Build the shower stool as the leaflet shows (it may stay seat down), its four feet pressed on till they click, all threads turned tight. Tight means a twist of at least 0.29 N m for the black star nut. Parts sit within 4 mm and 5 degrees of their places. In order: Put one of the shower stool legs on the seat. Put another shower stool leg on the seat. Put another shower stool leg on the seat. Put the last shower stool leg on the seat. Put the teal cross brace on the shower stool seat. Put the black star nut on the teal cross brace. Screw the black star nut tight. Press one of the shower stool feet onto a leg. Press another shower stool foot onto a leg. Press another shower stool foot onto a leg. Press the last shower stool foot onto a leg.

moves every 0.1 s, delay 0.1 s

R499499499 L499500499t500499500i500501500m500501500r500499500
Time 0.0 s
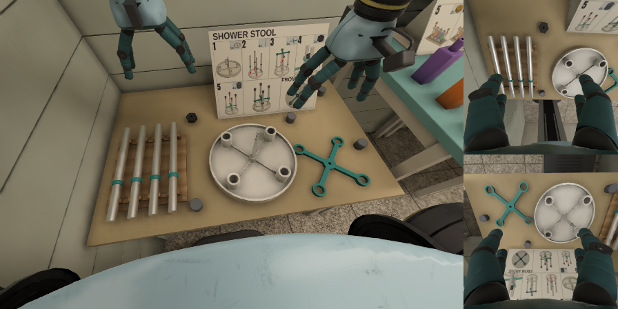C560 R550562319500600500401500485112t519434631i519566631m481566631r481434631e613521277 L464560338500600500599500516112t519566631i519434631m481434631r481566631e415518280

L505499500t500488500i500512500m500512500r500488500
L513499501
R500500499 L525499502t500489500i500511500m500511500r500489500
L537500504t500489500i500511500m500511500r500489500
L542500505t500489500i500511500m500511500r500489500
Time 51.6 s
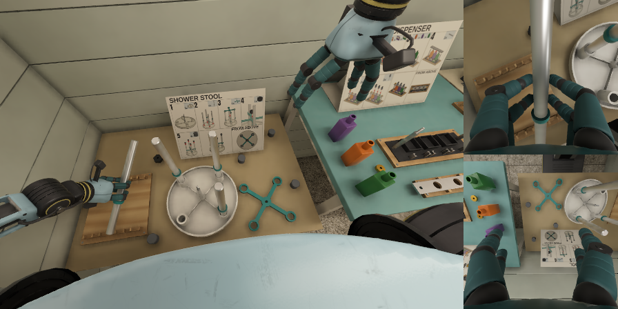C560 R550561319500600500401500485112t519434631i519566631m481566631r481434631e613521277 L407646300518585550594500465019t519518630i519483631m481483631r481518631e375547219

L538487474528521484500
L546490470528519482500
L552489467528516481500
L557484467528512479500
L561478469528506479500
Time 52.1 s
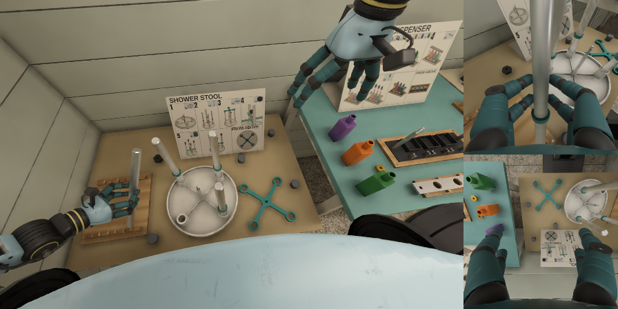C560 R550561319500600500401500485112t519434631i519566631m481566631r481434631e613521277 L426639289552550569580500439019t519518630i519483631m481483631r481518631e376549215

L563472471527501479500
L559473475524497481500
L551479479521495484500
L538491484515496488500e504539519
L522504491
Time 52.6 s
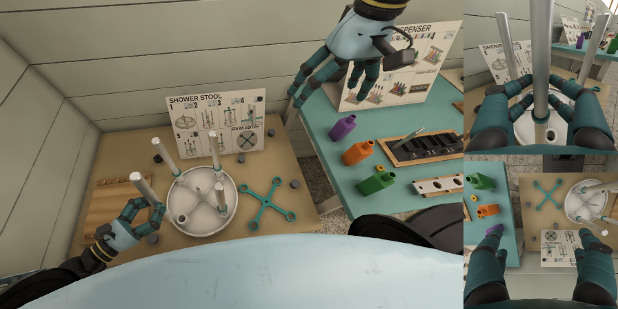C560 R550561319500600500401500485112t519434631i519566631m481566631r481434631e613521277 L451628279560506580580500440019t519518630i519483631m481483631r481518631e376564221

L509510496
hold
L501503499501500500500
hold
hold
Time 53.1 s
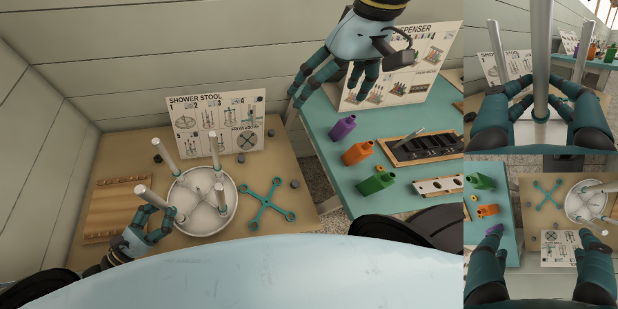C560 R550561319500600500401500485112t519434631i519566631m481566631r481434631e613521277 L454631277559500581581500441019t519518630i519483631m481483631r481518631e377569224

hold
L500505500499500500500
L499510500
L499513500499500501500
L500514500
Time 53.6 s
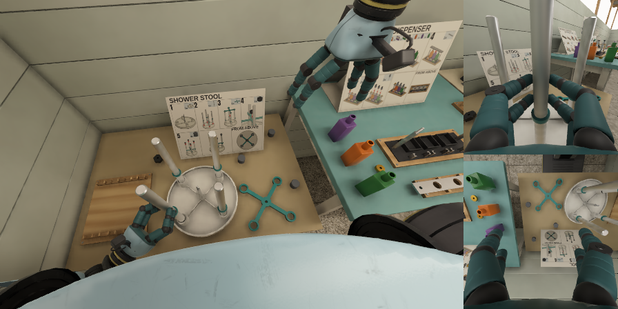C560 R550561319500600500401500485112t519434631i519566631m481566631r481434631e613521277 L454633277559500581581500441019t519518630i519483631m481483631r481518631e378571225

L501518499
L500523499
L500525499
L500523499
L501515499
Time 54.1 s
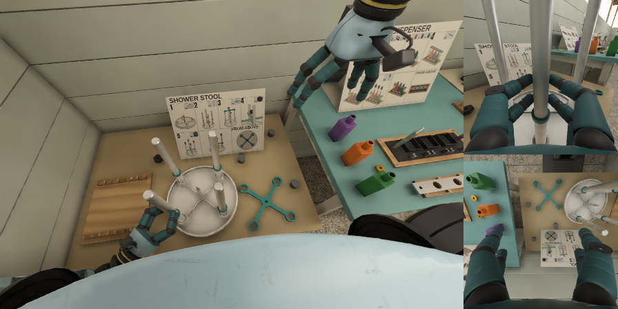C560 R550561319500600500401500485112t519434631i519566631m481566631r481434631e613521277 L454643277559501581581500441019t519518630i519483631m481483631r481518631e381578228

L501507499
hold
hold
hold
L500500500500500500500
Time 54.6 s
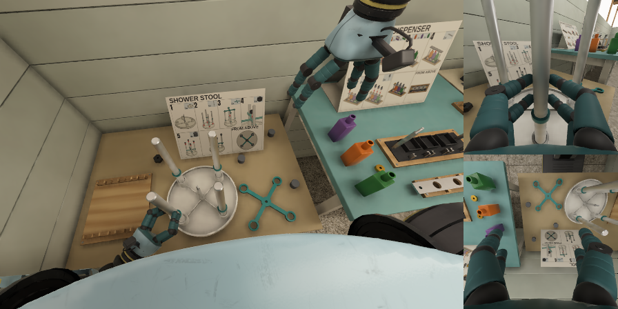C560 R550562319500600500401500485112t519434631i519566631m481566631r481434631e613521278 L454645278559501581581500441019t519518630i519483631m481483631r481518631e381580228

hold
L500500499
hold
R500500499t500503500i500497500m500497500r500503500 Lt500489496i500520491m500520491r500479491
R499508499500499500500t500512500i500488500m500488500r500512500 Lt500495499i500509497m500509497r500491497
R497520499500498500500 L500501499t500501500i500499500m500499500r500501500
R494538499500495500500t500511500i500489500m500489500r500511500 Lt500503500i500497500m500497500r500503500
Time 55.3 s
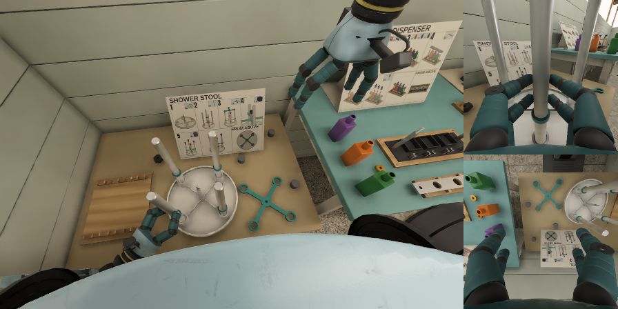C560 R550564319500600500401500484097t519444631i519557632m481557632r481443632e613521278 L454645278559501581581500441021t519519630i519482631m481482631r481519631e381580228

R491554500499493500500t500511499i500490499m500490499r500510499 Lt500504500i500496500m500496500r500504500
R490567500499490500500t500511500i500489500m500489500r500511500e498513513 L500500499t500511500i500489500m500489500r500511500
R490574499500488500500t500511500i500489500m500489500r500511500e497517516 L499499498t500509501
R491578496501485500500t500512500i500488500m500488500r500512500e499524517 L495494492r500507500
R492579494501482501500t500512500i500489500m500489500r500511500e499534519 L489488484i500497500m500497500
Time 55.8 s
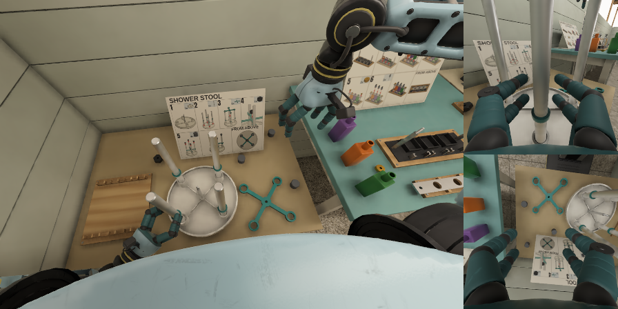C560 R546593319501600499405501469065t519460631i519542631m481542631r481458631e612528284 L454645277559501581581500441042t519529631i519471631m481471631r481529631e381579228

R493579490501480501500t500511500i500489500m500489500r500511500e498535518 L483481469499496500500
R494578486501479501500t500505500i500495500m500495500r500505500e498537516 L479476454499491500500
R495577481501478501500t500503500i500495500m500495500r500505500e497538514 L486479445498482501500
R495576476501478501500t500502499i500496499m500496499r500504499e496537513 L497487443498473501500
R495575473501478502500t500509498i500487497m500487497r500513497e493540512 L507496448497469502500
